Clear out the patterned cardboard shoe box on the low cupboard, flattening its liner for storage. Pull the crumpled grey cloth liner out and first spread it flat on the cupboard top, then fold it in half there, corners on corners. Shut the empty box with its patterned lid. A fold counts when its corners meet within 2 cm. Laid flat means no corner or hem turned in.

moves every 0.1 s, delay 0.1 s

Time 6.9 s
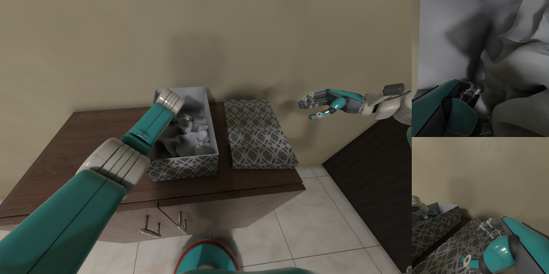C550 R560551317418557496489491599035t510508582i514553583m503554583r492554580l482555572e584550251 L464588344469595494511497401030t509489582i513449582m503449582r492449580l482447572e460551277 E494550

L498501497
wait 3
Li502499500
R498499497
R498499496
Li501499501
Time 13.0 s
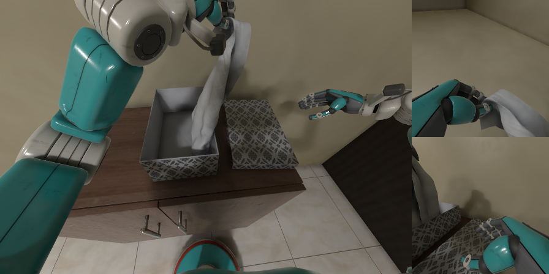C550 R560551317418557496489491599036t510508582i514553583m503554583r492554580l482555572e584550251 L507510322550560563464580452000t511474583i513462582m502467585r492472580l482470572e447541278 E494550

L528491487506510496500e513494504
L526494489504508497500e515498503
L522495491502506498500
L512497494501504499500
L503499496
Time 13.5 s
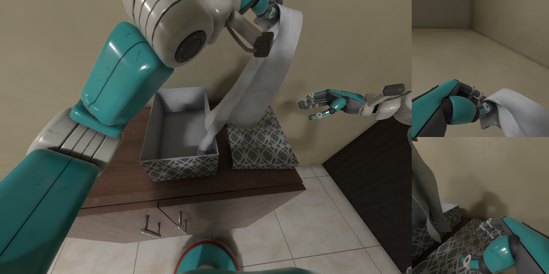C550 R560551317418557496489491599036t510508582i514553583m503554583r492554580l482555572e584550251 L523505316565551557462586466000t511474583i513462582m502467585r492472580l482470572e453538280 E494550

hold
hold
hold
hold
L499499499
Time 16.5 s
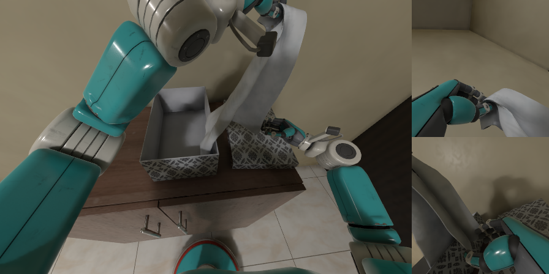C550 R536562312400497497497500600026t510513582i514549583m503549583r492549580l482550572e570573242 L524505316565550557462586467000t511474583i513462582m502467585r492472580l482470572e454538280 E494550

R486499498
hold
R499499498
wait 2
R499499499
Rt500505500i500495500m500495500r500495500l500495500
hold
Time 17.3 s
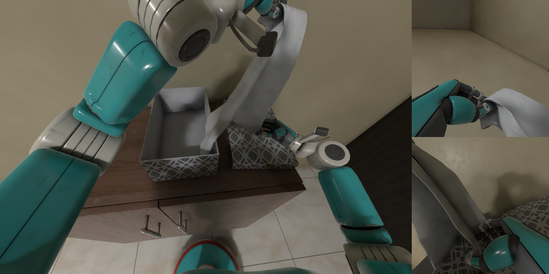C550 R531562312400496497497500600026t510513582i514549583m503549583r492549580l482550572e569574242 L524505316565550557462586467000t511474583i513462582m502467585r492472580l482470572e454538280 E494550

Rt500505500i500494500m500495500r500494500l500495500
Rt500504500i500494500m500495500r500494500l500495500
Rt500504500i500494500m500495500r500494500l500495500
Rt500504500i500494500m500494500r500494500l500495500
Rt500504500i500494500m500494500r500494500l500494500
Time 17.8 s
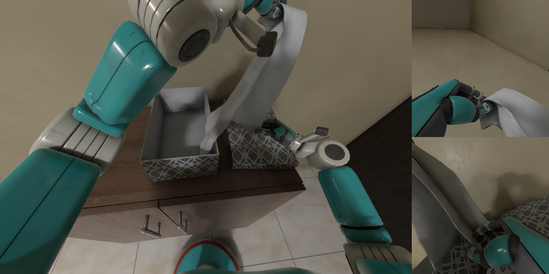C550 R531562312400496497497500600011t510520582i514540583m503541583r492540581l481542572e569574242 L524505316565550557462586467000t511474583i513462582m502467585r492472580l482470572e454537280 E494550

Rt500504500i500494500m500494500r500494500l501494500
Rt500504500i500494499m500494500r500494500l501494500
Rt500505500i500494498m500494499r500494499l501494500
Rt500505500i500495498m500494499r500495499l501495500
Rt500507499
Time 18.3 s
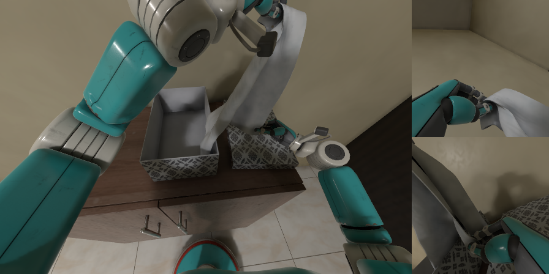C550 R531562312400496497497500600000t510524583i514533583m503532583r492531581l482534572e569574242 L524505316565550557462586467000t511474583i513462582m502467585r492472580l482470572e454537280 E494550

Rt500508499
Ri499499500
Rt501512496i498496498m501496498
Rt502521492i498490496m501493497
Rt503524490i498488495m501492496
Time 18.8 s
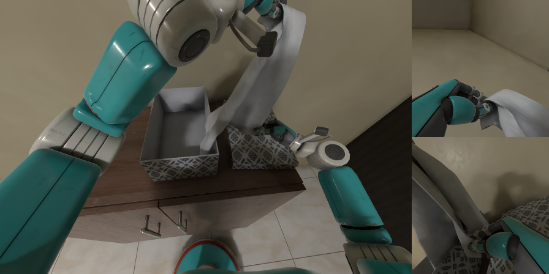C550 R531562312400496497497500600000t509526583i514534583m502531584r492528580l483530572e569574242 L524505316565550557462586467000t511474583i513462582m502467585r492472580l482470572e454537280 E494550

hold
Rm499492495
hold
Ri497488494
hold
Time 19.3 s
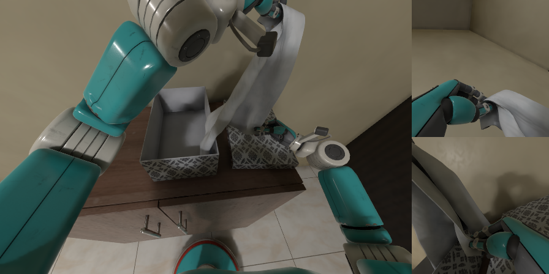C550 R531562312400496497497500600000t510528583i515533583m503530584r492528580l483530572e569574242 L524505316565550557462586467000t511474583i513462582m502467585r492472580l482470572e454537280 E494550

hold
hold
R500499499
hold
hold
R499500499
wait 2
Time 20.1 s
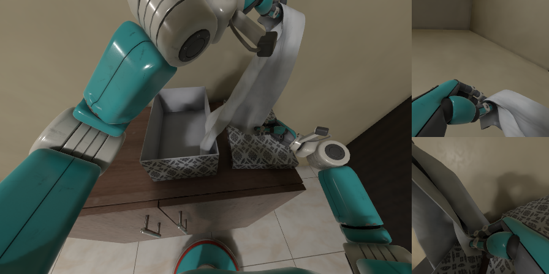C550 R532562312400496497497500600000t510528583i515533583m503530584r492528580l483530572e569574242 L524505316565550557462586467000t511474583i513462582m502467585r492472580l482470572e454537280 E494550

hold
hold
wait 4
R498485499504500493500 L485502496498498501500
R496471500508499487500 L471504495495496501500e476499496
R495464500510498484500 L463505494493495502500
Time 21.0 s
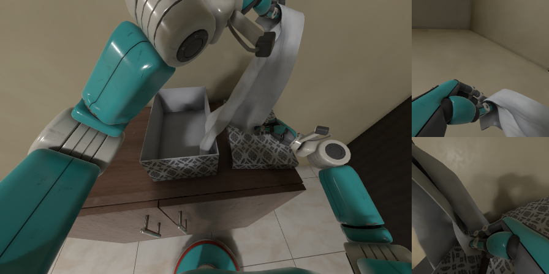C550 R531560312400500497497498600000t510528583i515533583m503530584r492528580l483530572e570573243 L522506316564551557462586465000t511474583i513462582m502467585r492472580l482470572e452538280 E494550

R495464500510498485500 L463506494493495502500
R495464499510499485500 L464506494494495502500
R494465499511499485500i497487494 L465506495494495502500
R491466499511499485500 L465507495493496502500
R488466499511499486500 L465508494493496502500
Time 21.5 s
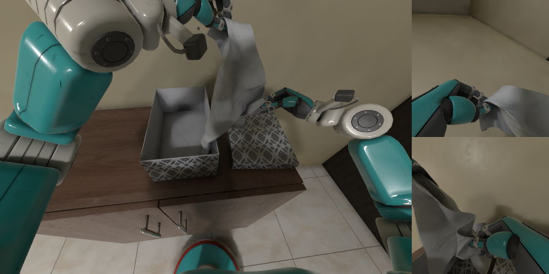C550 R529542313404528497492482598000t510529583i515534583m503530584r492528580l483530572e579561251 L503509314557560556463580452000t511474583i513462582m502467585r492472580l482470572e438538275 E494550

R486466498512500487500 L465509494493495501500
R484467498513500487500 L466509494494495501500
R483468498513500487500 L466511494493496500500
R482467498513500487500 L466511494493496499500
R481467497514500487500 L466512494493495499500
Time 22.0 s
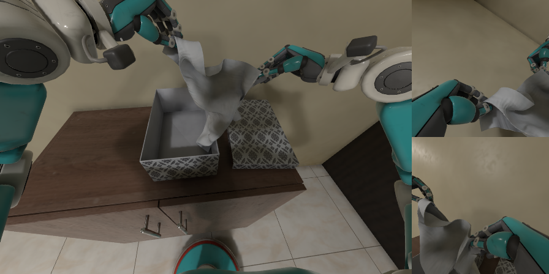C550 R522526313414551505484464592000t510529583i514534583m503530584r492528580l483530572e580548261 L485514311552568552466572440000t511474583i513462582m502467585r492472580l482470572e425540266 E494550

R480468497514500488500 L467513495494495499500
R477469497514500489500 L467513494494495499500
R474471496515500489500 L467513494493496499500
R471473495516499490500 L467514494493496499500
R468476495516498492500 L467514495493495499500
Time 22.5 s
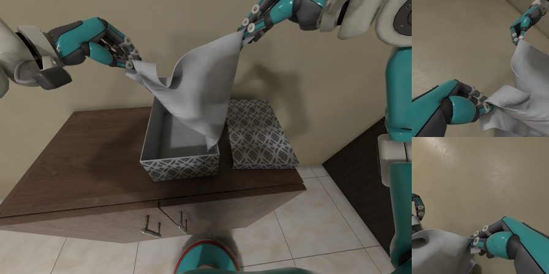C550 R512510313427565520474447581000t510529583i514534583m503530584r492528580l483530572e572538275 L468521309549573548473565429000t511474583i513462582m502467585r492472580l482470572e414542252 E494550

R464478495516498493500 L468514494493495499500
R461479494517498493500 L468513494493495499500e489491471
R460480494517498493500 L468514494493495499500
R463482494516498494500 L470513495494496499500
R477489496510498497500 L481508496
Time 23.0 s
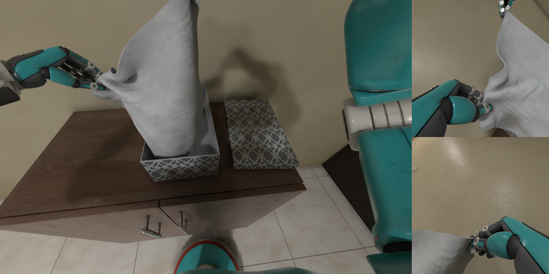C550 R493499311436567538463430561000t509529583i514534583m503530584r492528580l483530572e558528285 L451529307547578542481556419000t511473583i513462582m502467585r492472580l482470572e408538236 E494550

R493496498504499499500 L494502498499499500500
R502499499
hold
L501500498
hold
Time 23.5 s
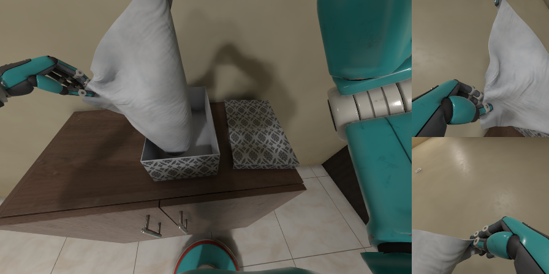C550 R487496311437565543460426554000t509529583i514534583m503530584r492528580l483530572e553526286 L446531306546579541483553417000t511473583i513462582m502467585r492472580l482470572e407536233 E494550

hold
hold
hold
R503500499 L502500498
hold
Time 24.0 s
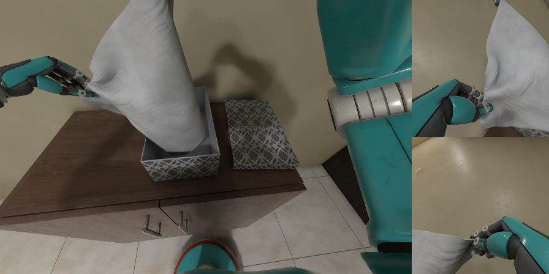C550 R487496311437565543460426554000t509529583i514534583m503530584r492528580l483530572e553526286 L446531306546579541483553417000t511473583i513462582m502467585r492472580l482470572e407536232 E494550

R503499499 L502500498
hold
hold
hold
hold
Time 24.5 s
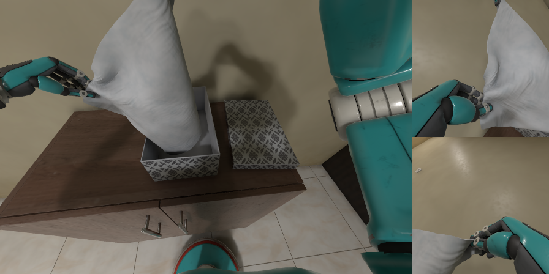C550 R487496311437565543460426554000t509529583i514534583m503530584r492528580l483530572e554526286 L446532306546579541483553417000t511473583i513462582m502467585r492472580l482470572e407536232 E494550

hold
hold
hold
hold
hold
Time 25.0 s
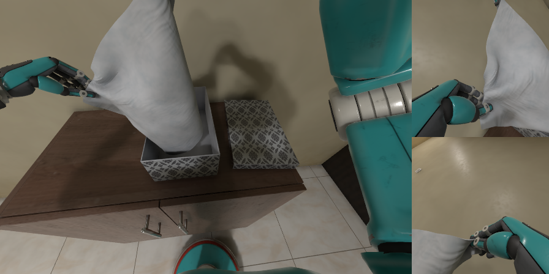C550 R487496311437565543460426554000t509529583i514534583m503530584r492528580l483530572e554526286 L446532306546579541483553417000t511473583i513462582m502467585r492472580l482470572e407536232 E494550

hold
hold
hold
hold
hold
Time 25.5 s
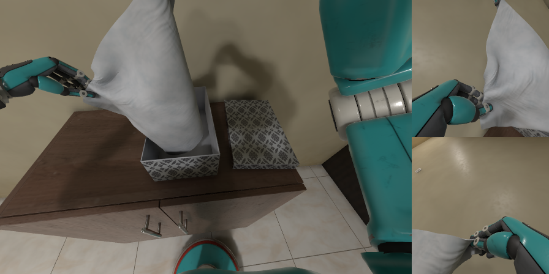C550 R487496311437565543460426554000t509529583i514534583m503530584r492528580l483530572e554526286 L446532306546579541483553417000t511473583i513462582m502467585r492472580l482470572e407536232 E494550

hold
hold
hold
hold
hold
